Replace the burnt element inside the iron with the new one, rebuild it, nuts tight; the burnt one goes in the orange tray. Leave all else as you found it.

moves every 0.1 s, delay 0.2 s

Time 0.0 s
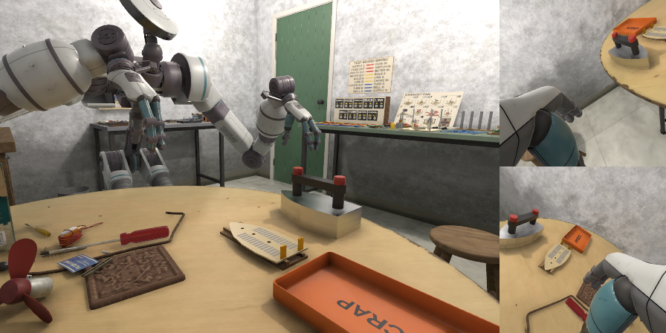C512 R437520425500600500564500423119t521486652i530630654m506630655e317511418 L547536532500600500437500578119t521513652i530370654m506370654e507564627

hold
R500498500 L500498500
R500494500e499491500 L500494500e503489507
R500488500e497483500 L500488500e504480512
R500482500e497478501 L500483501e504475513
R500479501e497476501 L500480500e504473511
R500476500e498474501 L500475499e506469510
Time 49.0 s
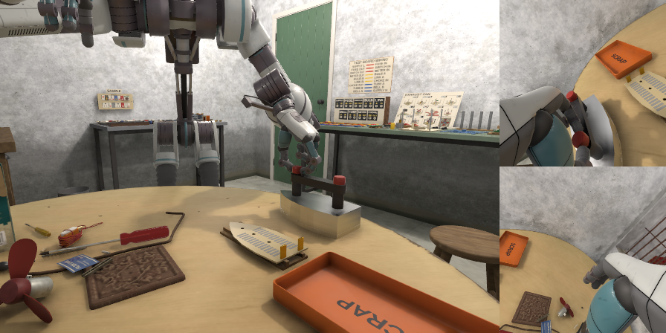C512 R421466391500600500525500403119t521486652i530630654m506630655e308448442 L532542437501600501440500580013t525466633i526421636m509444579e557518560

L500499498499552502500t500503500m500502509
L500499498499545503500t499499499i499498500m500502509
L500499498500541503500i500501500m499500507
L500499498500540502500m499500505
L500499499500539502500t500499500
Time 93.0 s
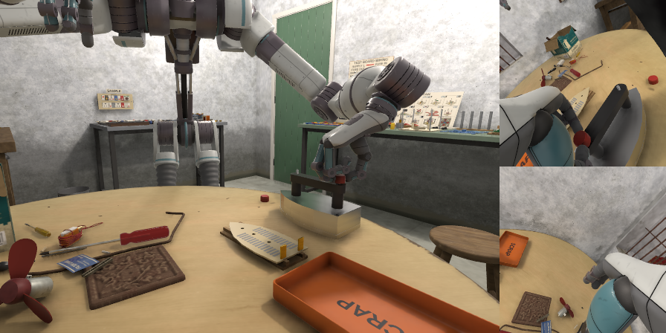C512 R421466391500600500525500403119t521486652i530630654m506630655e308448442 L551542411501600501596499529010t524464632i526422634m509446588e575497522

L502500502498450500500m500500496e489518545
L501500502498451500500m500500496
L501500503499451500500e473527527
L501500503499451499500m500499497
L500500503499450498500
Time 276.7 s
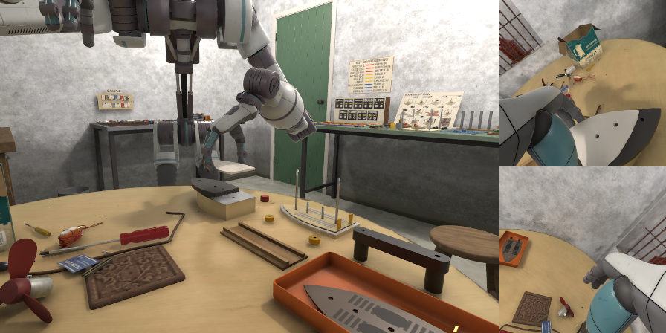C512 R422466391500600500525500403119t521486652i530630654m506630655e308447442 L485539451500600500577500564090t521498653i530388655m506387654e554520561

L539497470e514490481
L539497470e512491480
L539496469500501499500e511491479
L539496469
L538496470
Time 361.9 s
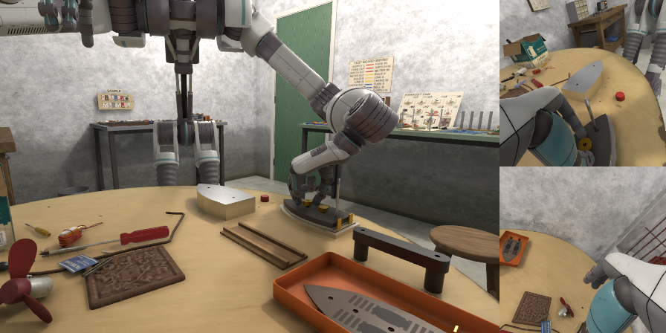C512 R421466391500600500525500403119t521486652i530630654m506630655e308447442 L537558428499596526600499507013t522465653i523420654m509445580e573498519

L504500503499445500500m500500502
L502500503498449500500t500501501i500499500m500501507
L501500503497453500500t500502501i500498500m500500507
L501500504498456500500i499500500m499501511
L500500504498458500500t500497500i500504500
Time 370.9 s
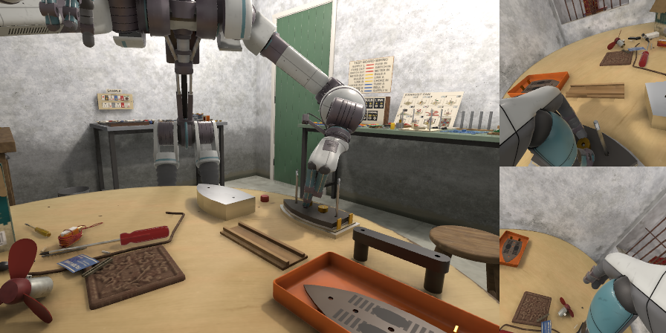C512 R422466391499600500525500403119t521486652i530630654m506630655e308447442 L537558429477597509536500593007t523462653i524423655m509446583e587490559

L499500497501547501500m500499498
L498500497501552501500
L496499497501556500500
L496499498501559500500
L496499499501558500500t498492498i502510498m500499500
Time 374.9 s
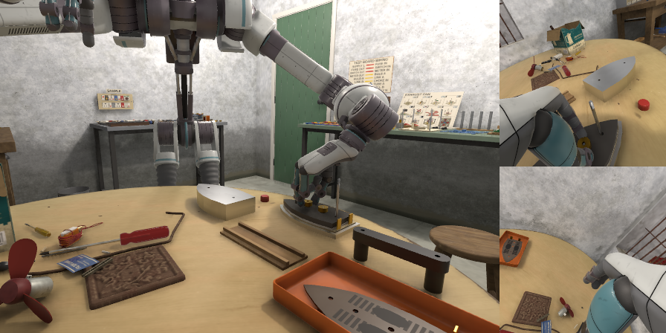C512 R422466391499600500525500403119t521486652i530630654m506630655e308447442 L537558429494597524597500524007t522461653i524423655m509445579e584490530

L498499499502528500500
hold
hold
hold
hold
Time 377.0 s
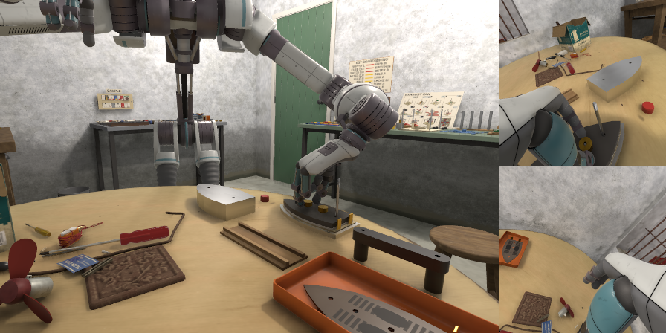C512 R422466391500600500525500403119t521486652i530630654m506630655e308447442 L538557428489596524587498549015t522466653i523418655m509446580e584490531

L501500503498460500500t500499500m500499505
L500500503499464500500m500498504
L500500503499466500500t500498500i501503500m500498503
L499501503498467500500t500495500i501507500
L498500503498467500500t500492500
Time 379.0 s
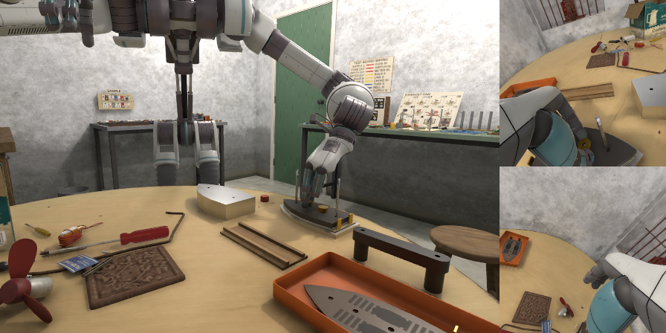C512 R421466391500600500525500403119t521486652i530630654m506630655e308447442 L538558429479597513552500585008t522463653i524423655m509446581e591484552

L497501498501552500500
L497501498501557500500
L497500498501560500500
L497500499502556499500t500493498i501508498
L498500499502536499500t500498499i500503499
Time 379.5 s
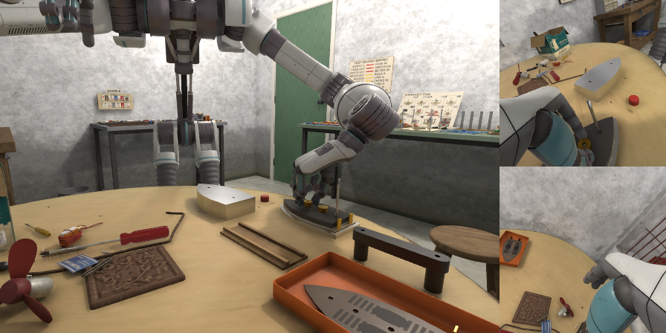C512 R422466391499600500525500403119t521486652i530630654m506630655e308447442 L537558429497597524600501508009t522462653i524423655m509444578e583489525

L499500499501515499500t500501500i500499500
L500500500501505499500
L501500500501499500500t499501500
L502501499500477500500t499501500i500499500
L503501499500454499500t500503500i500498500e519501544
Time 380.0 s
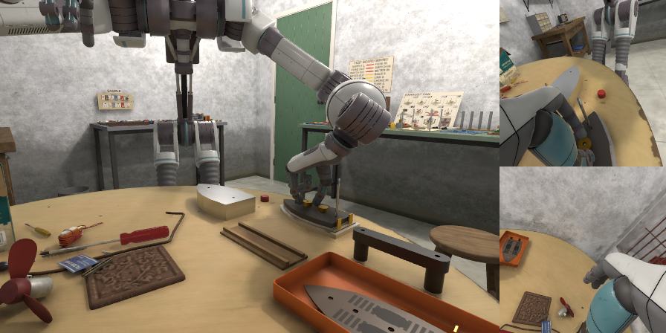C512 R422466391500600500525500403119t521486652i530630654m506630655e308447442 L537557429509597524593500464011t523464653i524421655m509444578e577488508

L504500501500443500500t500504500i500496500
L505499502499441501500t500503500m500500501
L505499503498445501500i499497500m500501506
L503499503498450500500t499500500m500502509
L502499502498455500500m500502509
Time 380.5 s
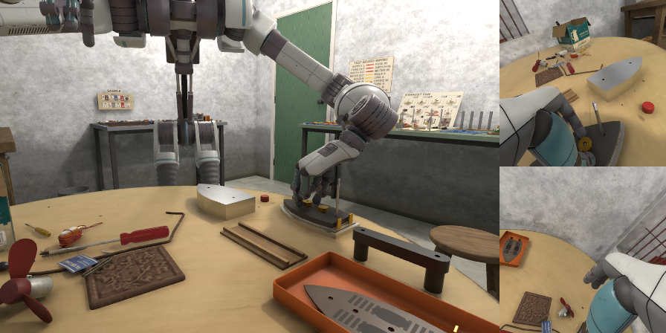C512 R422466391500600500525500403119t521486652i530630654m506630655e308447442 L538558429488596524587498549016t522468653i524418655m509444579e585489530

L501499503498462501500m499501508
L500499503498466501500m499500506
L500500503499468500500i500502500
L499500503499468500500t500496501i501505500
L498500503499468500500t500493500i501506500
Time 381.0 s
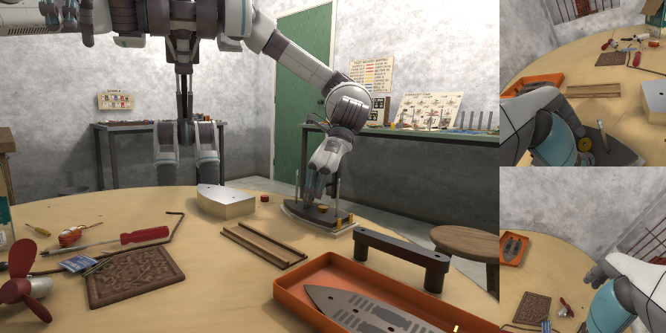C512 R422466391500600500525500403119t521486652i530630654m506630655e308447442 L538558429476597509531499595016t521468653i523416655m508446592e591484555

L498500502499468499500t500490500i501506500
L499500502499471499500t500495500i500506500
L500500501499482499500t501498499i500503499
L500500500t502495498i501507498m500500498
Lt502491497i501511496m501500496
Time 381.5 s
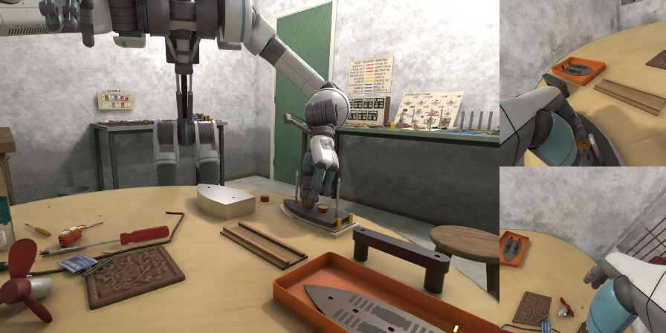C512 R422466391500600500525500403119t521486652i530630654m506630655e308447442 L538557430474596494476499597008t521462654i524421656m508446592e584493567

Lt502493498i501507498
Lt501496499i500503499m500500496
Lm500500496
Lm500500496
L500500501m500500496
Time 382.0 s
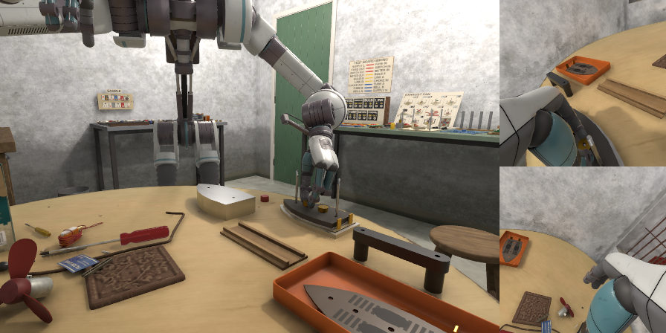C512 R422466391500600500525500403119t521486652i530630654m506630655e308447442 L538558430475597494474500597008t521463653i523423655m509446588e582495568

hold
hold
L499500500500514500500
L499500499500527501500
L502499497500531501500i501506498
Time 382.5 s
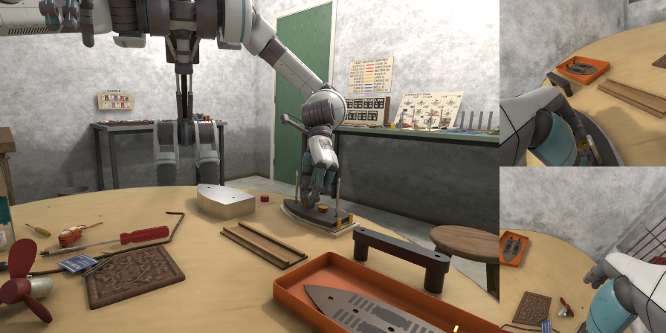C512 R422466391500600500525500403119t521486652i530630654m506630655e308447442 L537558430475597494477500597008t521462653i523422655m509446583e582495568

L502500497500532501500t500495499i501508498m500499498
L501500498500532501500t499494499i501508498m500499497
L501499498500532501500t499492498i501509498
L500499497500533501500t499491498i501510498m500499498
L500500497501537501500
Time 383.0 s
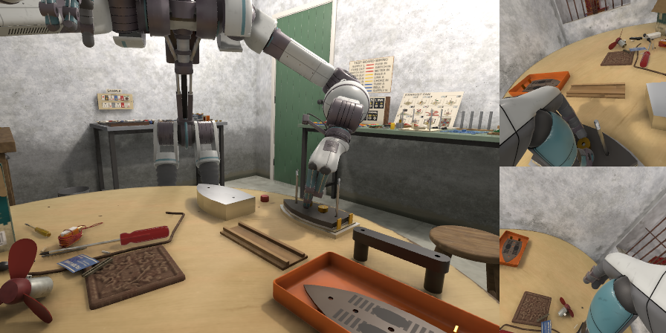C512 R422466391499600500525500403119t521486652i530630654m506630655e308447442 L538558429476597509534500594008t522462653i523422655m509445581e593481556

L499500497501543500500t499491498i502511497m500500499
L498500497501548500500m500500499
L497500497501553500500
L497500498501557500500
L496500498501559500500
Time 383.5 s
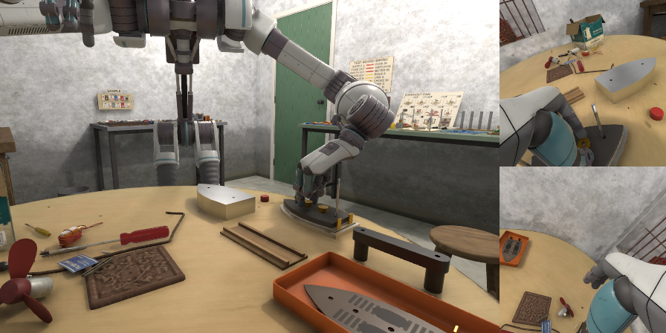C512 R422466391499600500525500403119t521486652i530630654m506630655e308447442 L537558429489597523590500543007t522461653i524423655m509444579e588485536

L497500499502551499500t500494498i501506498
L498499499502529499500t500499500i500501500
L499499499501511499500t500501500i500499500
L500499499501504499500
L501500499501493500500t499501500
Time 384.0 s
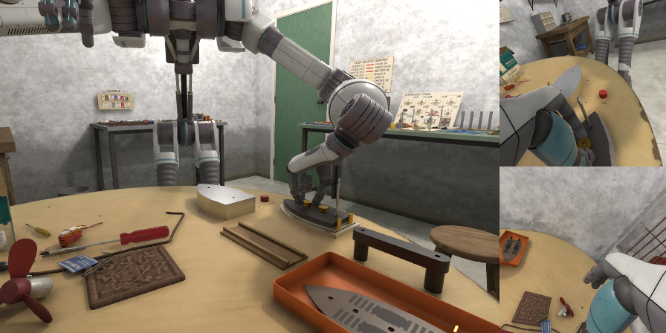C512 R421466391500600500525500403119t521486652i530630654m506630655e308447441 L537558429508597524594500466009t523462653i524422655m509444579e578487509

L502501500500469500500i500499500e512500528
L504501501500449499500t500504500i500496500
L505499502499442500500t500505500i499495500m500501506
L505500503499443501500m500500507
L504499503498447501500t499502500m500500507e521489563
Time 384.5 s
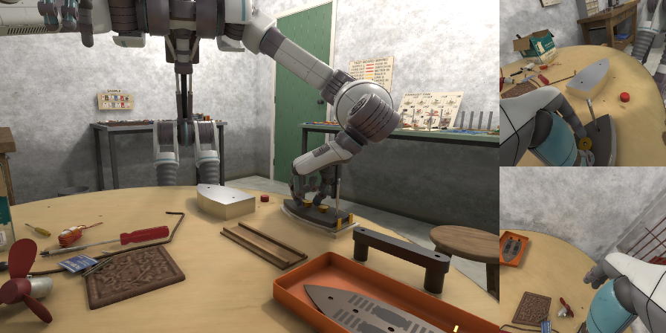C512 R422466391500600500525500403119t521486652i530630654m506630655e308447442 L537558428497596527599498515014t522465653i524419655m509444579e582487518

L503499502498452500500m500499505
L502499502498458500500
L501499502498464500500m500500503
L500499503498468500500m500500503
L499500503499469501500t500498500i500502500m500501505
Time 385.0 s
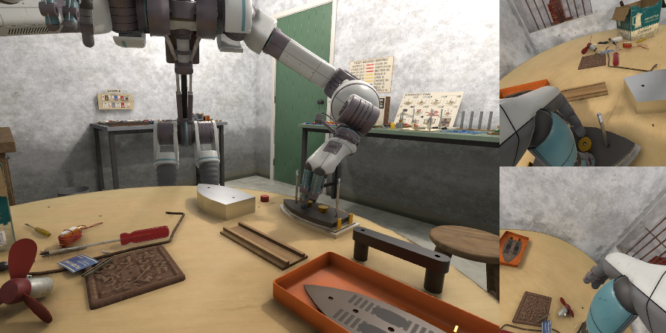C512 R422466391500600500525500403119t521486652i530630654m506630655e308447442 L538558429478597514550498587018t521468653i523416655m509444588e592482548

L499500503499469501500t500494500i500506500
L499500503499469500500t500491500
L499500503499469499500t500495500i501506500
L499500502499471499500t501500500i500502500
L500500501499481499500t502497499i501506499m500501499
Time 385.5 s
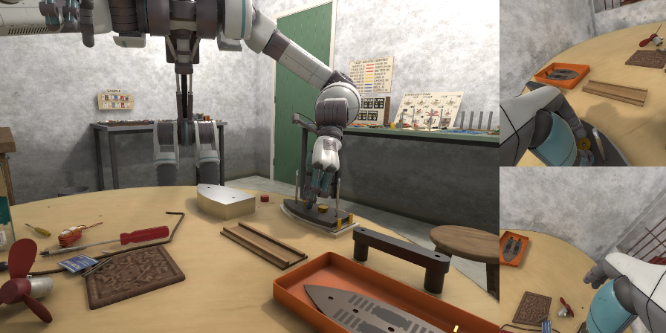C512 R422466391500600500525500403119t521486652i530630654m506630655e308447442 L538558430473596500494499600010t521463654i523420655m509445593e591483561

L501500500500492499500t501492498i501510497m500501496
L501500500500497499500t501491498
L500500500500501499500t500495498i501506498m500500496
L500500500500514500500t500495499i501503499m500500496
L500500499500526500500m500500496
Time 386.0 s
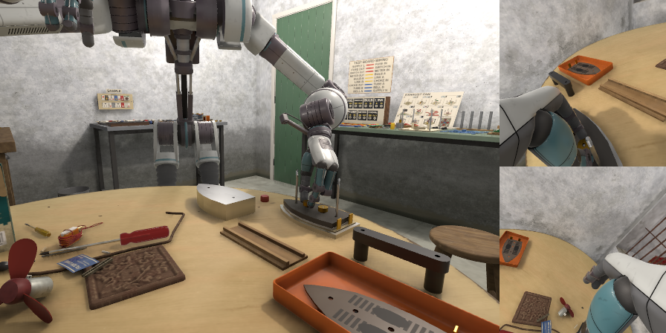C512 R422466391500600500525500403119t521486652i530630654m506630655e308447442 L538558430475597493471500596008t522462653i523423655m509446590e584492567

L501500498500531500500t500496499i501506498m500500496
L501500497500532501500t500494498i501508498m500500496
L501500497500531501500t500493498i501509498m500500496e510485475
L501500497500531501500t500491498i501509498m500500496
L500500498500531501500t499490497i501510497
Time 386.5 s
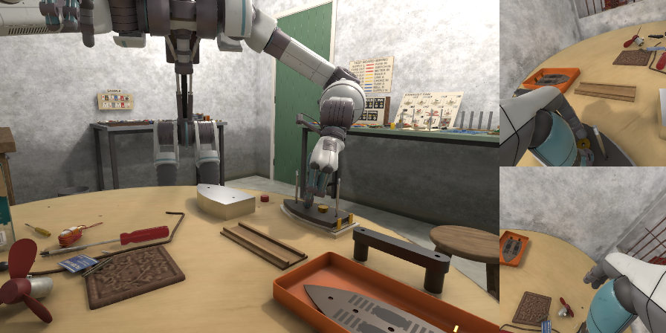C512 R422466391499600500525500403119t521486652i530630654m506630655e308447442 L538558429475597505520500598008t522462653i524422655m509446584e593479558

L500500497500535501500m500499498
L499500497501540500500m500499498
L499500497501544500500m500499498
L498500497501550500500
L497500497501556500500
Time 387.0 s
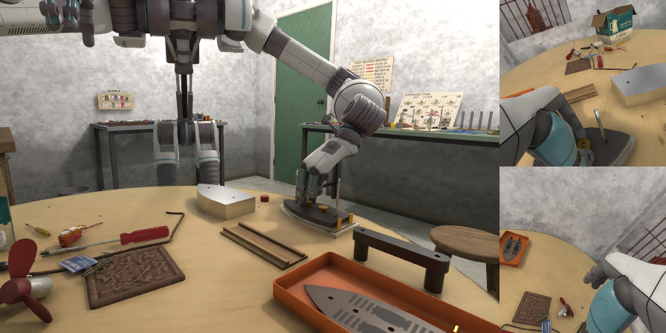C512 R422466391499600500525500403119t521486652i530630654m506630655e308447442 L537558429484597519576500565008t522462653i523422655m509445579e592481543

L496500498501559500500
L496500498502557500500
L497499498502538499500e484496458
L498499498502515499500
hold
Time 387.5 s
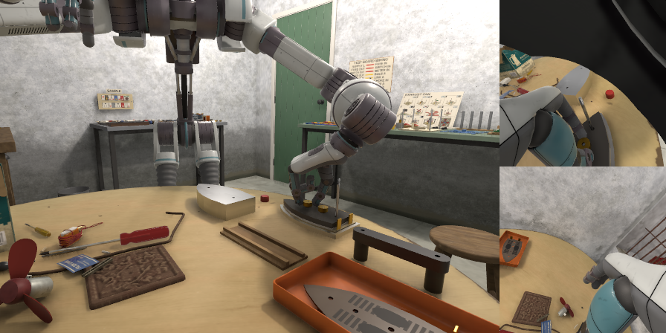C512 R422466391499600500525500403119t521486652i530630654m506630655e308447442 L537558429506597524596500473008t522462653i524423654m509445578e580486512

hold
L500500500500502500500t500493498i501508498
L500500500500503500500t500497499i500503499
L499500500500503500500t501500500i500499500
L500500500500499500500t500501500
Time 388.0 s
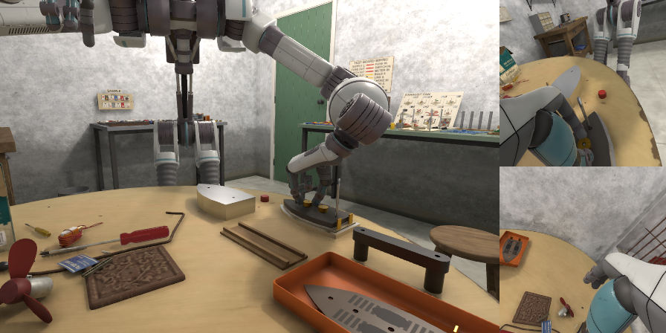C512 R422466391500600500525500403119t521486652i530630654m506630655e308447442 L537558429509597524594500465008t522462652i523423654m509445578e579485507

L501500499500477500500t500501500i500499500
L503500500500454500500i500499500
L505500502499443500500t500502500i500497500e524499561
L506499502499441500500t500502500e525493567
L505499502498446501500t500502500e522489564
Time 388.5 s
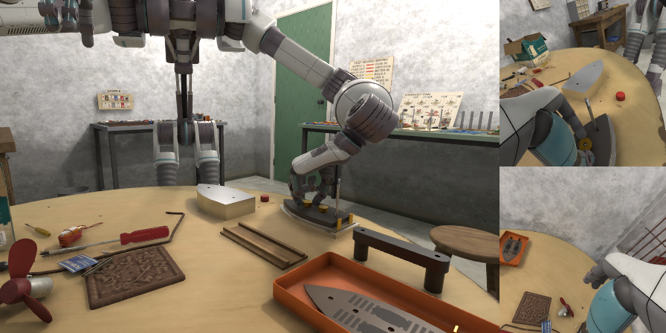C512 R422466391500600500525500403119t521486652i530630654m506630655e308447442 L537558428499596527600499508011t522464653i523421655m509445578e582486516

L503500502498451501500i499498500m500501505
L502499502498456500500m500501507
L501499503498462500500m500499509
L500500503498467501500t500501500i500499500m500500504
L500501503499469501500m499500508e497505531
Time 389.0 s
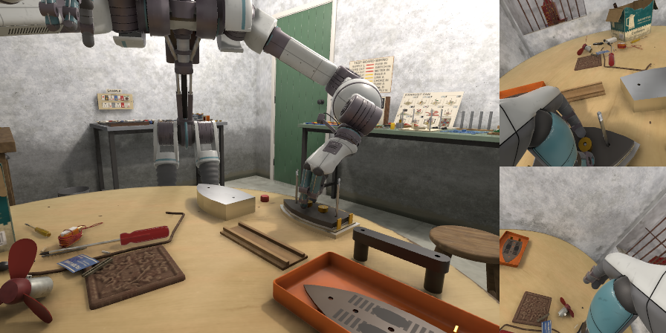C512 R422466391500600500525500403119t521486652i530630654m506630655e308447442 L538557429479597515554498584015t522467653i523417655m509446584e593480545

L500500503499469500500t500497500i501503500
L499500503499469499500t500494500i501507500e488518528
L499499502499469499500t500491500i501510500
L499500502499469499500t500498500i500502500m500500499
L500500502499478499500t501495499i500504498m500500497
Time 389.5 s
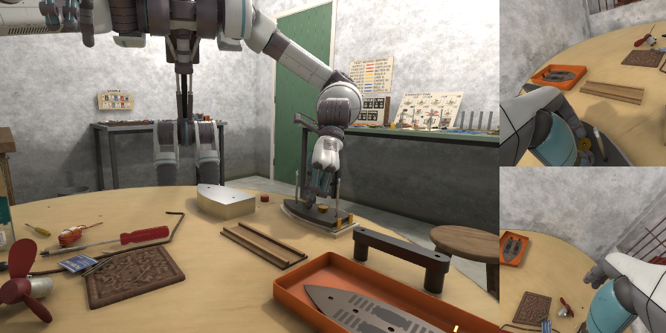C512 R422466391500600500525500403119t521486652i530630654m506630655e308447442 L538558430474596501499499600010t522463653i524421655m508446593e591482561

L500501501499490499500t502491498i501508497m501501496
L501500500500496499500t501492498m500500496
L501500500t501491498i501509498m500500496
L500501499500509500500i501509498m500500496
L500501498500523500500t501490498m500500496
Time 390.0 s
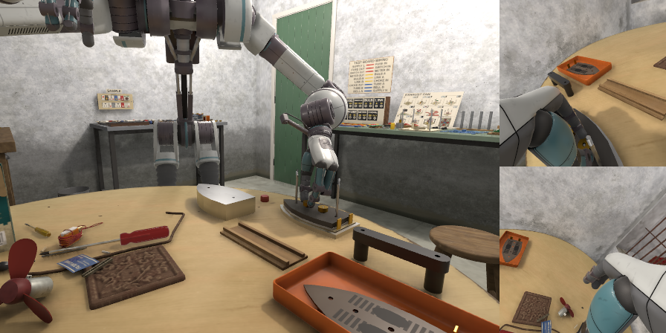C512 R422466391500600500525500403119t521486652i530630654m506630655e308447442 L538557430475597493472500596008t522462653i524422654m509446588e584492567

L501501498500530500500m500500496
L501501498500532501500
L501501497500531501500m500500496
L501500497500531501500
L500500497500531500500t498491497m500499497
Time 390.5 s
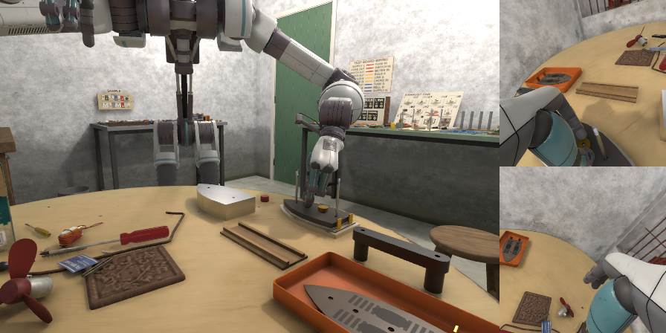C512 R422466391499600500525500403119t521486652i530630654m506630655e308447442 L538558429475597505517500599007t523462653i524423654m509445583e593480559

L500501497500533500500
L499501497501538501500
L498501497501541501500
L497501497501546501500
L496501498501553500500
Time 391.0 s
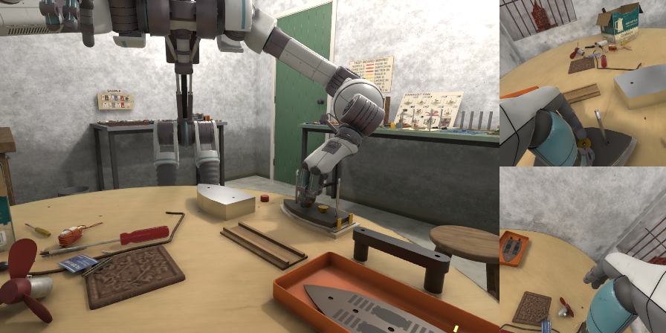C512 R422466391499600500525500403119t521486652i530630654m506630655e308447442 L538558429483597518572500569007t523461653i524423654m509444579e592481544

L496501499501559500500
L495500499501560500500
L496500499502547499500t499496499i501504499
L497500499502525499500t501500500i500499500
L499500500501509499500t500501500
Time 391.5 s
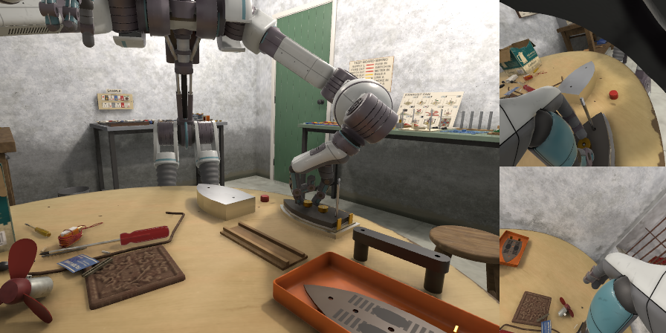C512 R422466391499600500525500403119t521486652i530630654m506630655e308447442 L537557429505597524597501477008t523462653i524423654m509444579e581486514

L500501501501504500500
L501501500501489500500t500501500i500499500
L502501499500464499500t500501500i500499500e515500532
L504500500500447499500t500503500i499497500
L505499502499441500500i499497500
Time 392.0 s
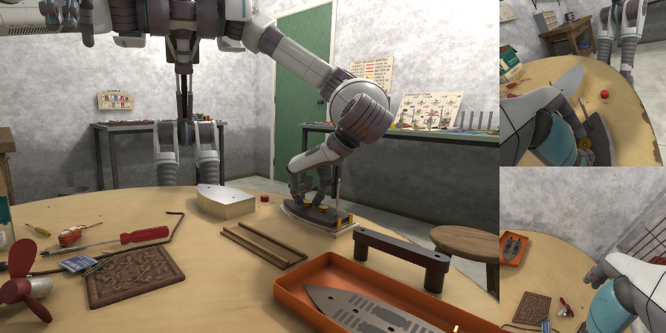C512 R421466391500600500525500403119t521486652i530630654m506630655e308447442 L537558428506597525597500477011t523464653i524421655m509444579e579486509

L505499503498443501500t500502500e523492567
L504499502498448501500i500498500m500500502e520487561
L503499502498453501500t499501500m500501508e517485553
L501500502498460501500m500502509
L501500502498465500500i500499500m500501508
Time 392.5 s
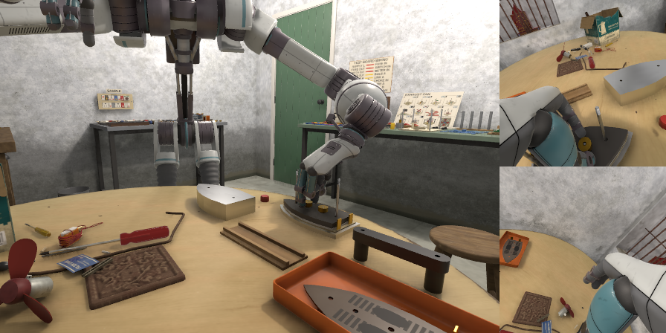C512 R422466391500600500525500403119t521486652i530630654m506630655e308447442 L538558429483596520572498570015t523467653i523417655m509445580e590483538

L500499502498468500500t499501500m500498504e500499532
L500499503499469500500t499499500i500502500m500499505e494509532
L499500504499469500500t499495500i500505500
L499500503499469500500t500491500i501509500
L499499502499469500500t500499500i500501500
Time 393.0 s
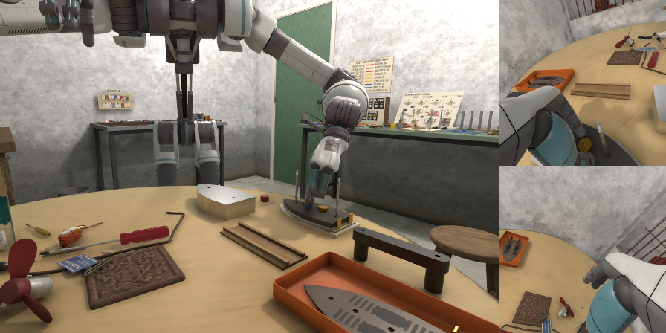C512 R422466391500600500525500403119t521486652i530630654m506630655e308447442 L538558429475597506516498599016t522467653i523417655m509445591e593480557

L499500502499473499500t501497499i501504499m500500498
L500500501499485499500t502493498i501507498m500501496
Lt501492498i501509498
Lt500491498i501510497m500500496
Lm500500496
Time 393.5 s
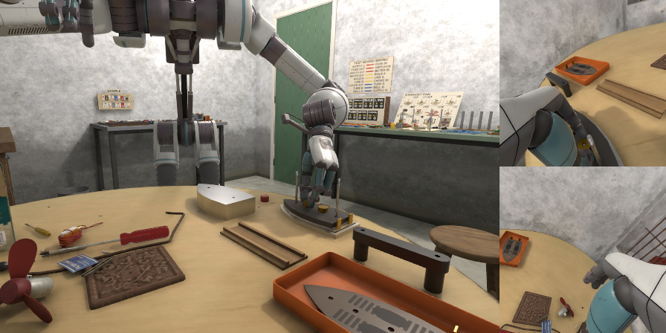C512 R421466391500600500525500403119t521486652i530630654m506630655e308447442 L538557430474596494475500597008t522462653i524422655m509446590e585491567

Lm500500496
Li501508498m500500496
L499501499500511500500t500491498m500500496
L499501498500524500500
L500500498500530500500m500500496
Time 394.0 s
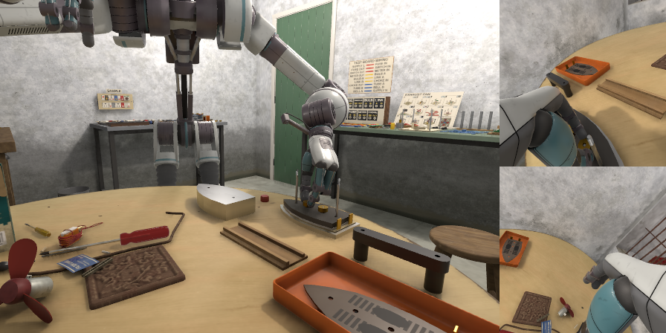C512 R422466391500600500525500403119t521486652i530630654m506630655e308447442 L538557430475597494476500597007t521461653i523422654m509446584e585491567

L501501498500532500500e517476476
L501501497500532501500
L500501497500531501500m500499498
L500501497500531501500
L499501497501534501500
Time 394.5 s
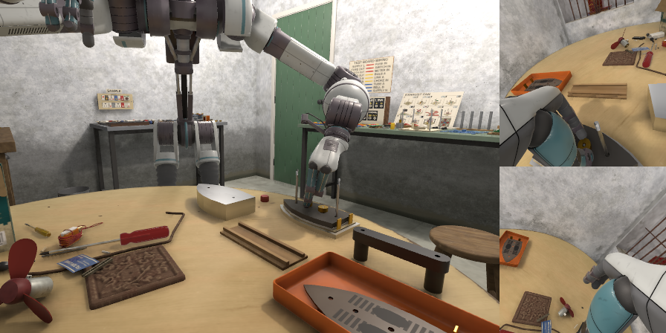C512 R421466391499600500525500403119t521486652i530630654m506630655e308447442 L538557429476597508532500595007t522461653i524423654m509446580e594479556

L498501497501539500500
L497501498501543500500
L496501498501548501500
L495501498501554501500
L495501499501558500500
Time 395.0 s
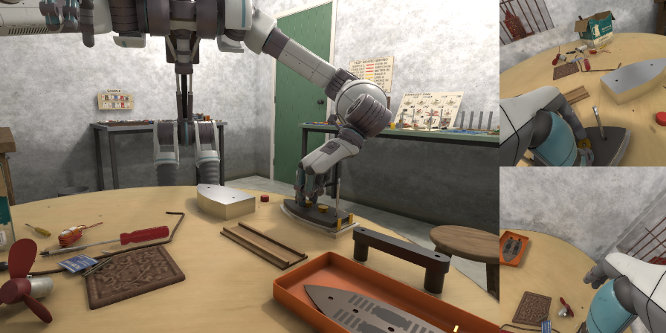C512 R422466391499600500525500403119t521486652i530630654m506630655e308447442 L537557429487597521586500551007t522461653i523423654m509445578e590483538

L495501500501558499500t499493498i501507498
L496501500502540499500t500497499i501503499
L497500500502518499500t501500500i500499500
L499501500501506500500t500500499
Lt499500500i499498500
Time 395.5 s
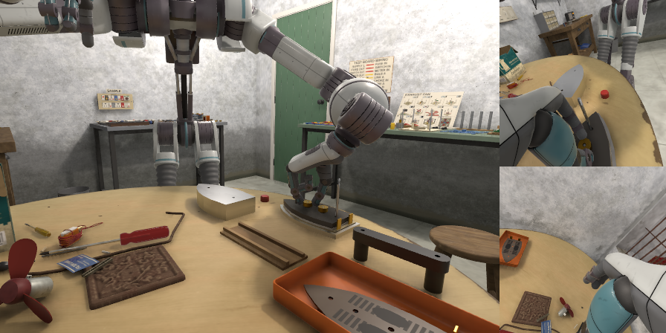C512 R421466391499600500525500403119t521486652i530630654m506630655e308447442 L537557429508597524595500468009t522463653i524423654m509445578e579486510

L500501500501482500500t499500500e508498515
L502500499500457499500t500502500i500497500
L505500501500444500500t500502500
L505500502499441501500
L505499502498445500500e522490565
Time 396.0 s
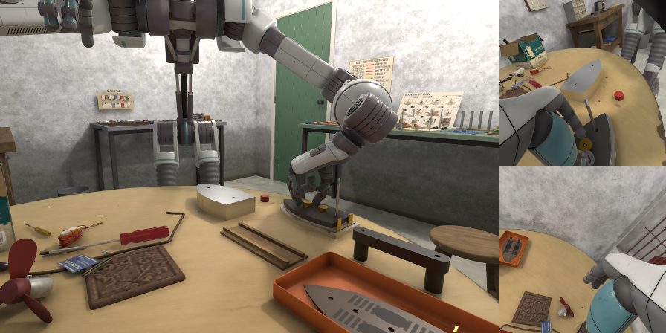C512 R421466390500600500525500403119t521486652i530630654m506630655e308447442 L537558428500596526600499505013t522465653i523420654m509445578e582486515

L504498502498450500500t500501500i500499500m500501504e519485558
L503499502498455501500m500502508e515484550
L501500502498461501500i499498500m500501511
L501500502498466500500
L500499502498468500500m500499506e498504531
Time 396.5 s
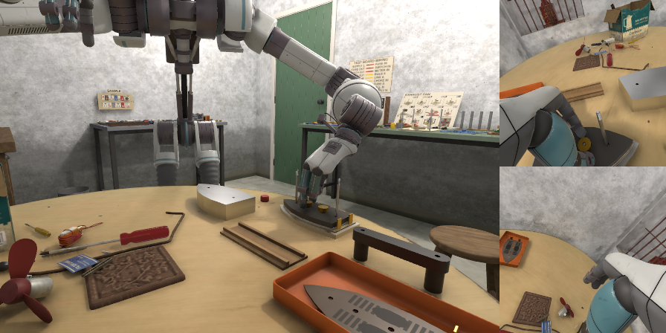C512 R421466391500600500525500403119t521486652i530630654m506630655e308447442 L538558429479597516556498583014t522467653i523418654m509446584e592481545

L500499503499469500500t499497500i500502500m500499504e491515531
L499500504499469500500t500494500i501506500
L499498502499468500500t500491500i501509500
L499500502499468499500t500499500i500501500
L500500501499476499500t500497499i500504499m500500498
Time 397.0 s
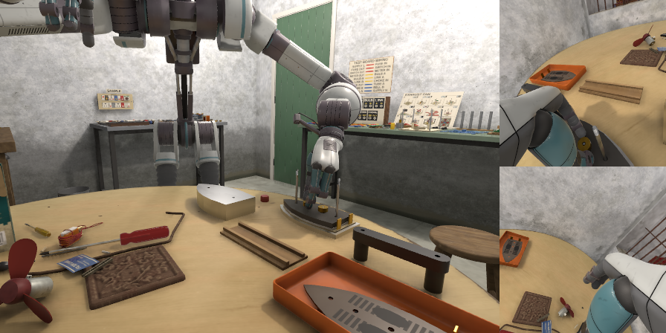C512 R422466391500600500525500403119t521486652i530630654m506630655e308447442 L538558430474597501500499600010t521463653i523420655m509446593e591483561

L501500501499488499500t501493498i501507498m500501496
L501500500500495499500t501492498i501509498
L500500500500498499500t501490498i502510498m500500496
L500500499500509500500m500500496
L500500498500523500500m500500496
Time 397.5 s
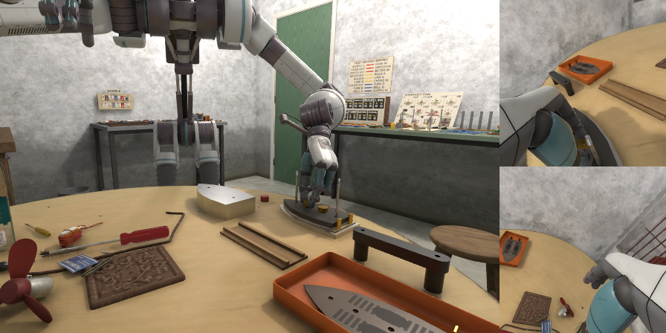C512 R421466391500600500525500403119t521486652i530630654m506630655e308447442 L538558430475597493470500596008t521462653i523421655m509446589e583494568

L501501497500530500500m500500496
L502501497500532500500i501509497m500500496
L501500497500532501500
L501500497500531501500m500500496e506491475
L501500497500531501500
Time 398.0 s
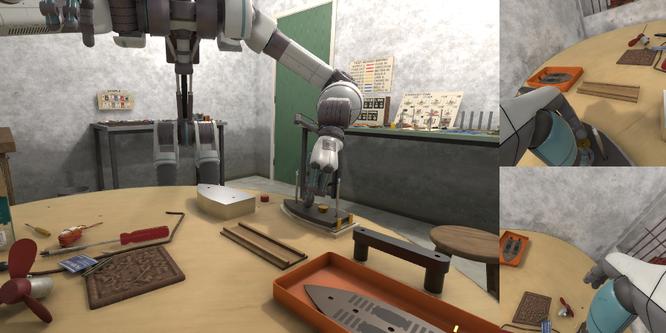C512 R422466391499600500525500403119t521486652i530630654m506630655e308447442 L538558430476597504516500599007t523461653i524423654m509446583e592482560

L500501497500533501500
L499501497501538501500t498490497i501508498m500498498
L498500497501541501500
L497501497501546500500
L496501497501553500500
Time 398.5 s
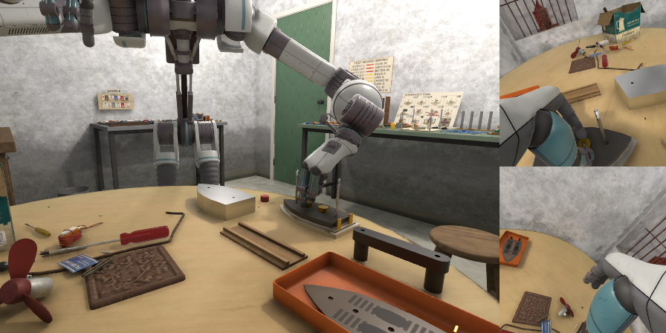C512 R422466391499600500525500403119t521486652i530630654m506630655e308447442 L538558429482597518572500570007t523461653i524422654m509445579e592482545

L495500498501558500500
L495501499501560500500
L496500499502547500500e481497448
L497500499502524500500
L498500499
